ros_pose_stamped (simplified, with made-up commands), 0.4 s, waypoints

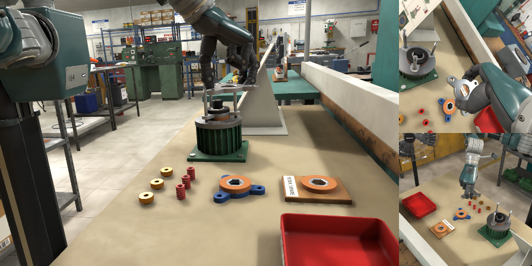R 506 -220 195, -1 0 -100, 90 43 -1, 52, tips 16 14 125, 24 79 125, 6 81 125, -10 43 56, -22 42 51. Base. Camera 484 -772 264, -6 96 -28, 100 5 -7
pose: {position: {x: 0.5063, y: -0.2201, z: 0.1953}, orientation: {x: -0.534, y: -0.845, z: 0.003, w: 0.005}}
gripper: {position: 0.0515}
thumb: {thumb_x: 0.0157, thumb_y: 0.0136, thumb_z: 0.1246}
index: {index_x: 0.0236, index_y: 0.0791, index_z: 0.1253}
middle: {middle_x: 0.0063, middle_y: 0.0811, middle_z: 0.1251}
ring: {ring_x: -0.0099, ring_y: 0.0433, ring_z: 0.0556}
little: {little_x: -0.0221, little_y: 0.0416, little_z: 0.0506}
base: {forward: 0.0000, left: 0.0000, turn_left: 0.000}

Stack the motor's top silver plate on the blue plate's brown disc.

pose: {position: {x: 0.5105, y: -0.2634, z: 0.1146}, orientation: {x: -0.541, y: -0.841, z: 0.004, w: 0.003}}
gripper: {position: 0.0374}
thumb: {thumb_x: 0.0182, thumb_y: 0.0484, thumb_z: 0.1154}
index: {index_x: 0.0222, index_y: 0.0622, index_z: 0.1225}
middle: {middle_x: 0.0057, middle_y: 0.0632, middle_z: 0.1208}
ring: {ring_x: -0.0100, ring_y: 0.0435, ring_z: 0.0555}
little: {little_x: -0.0211, little_y: 0.0408, little_z: 0.0521}
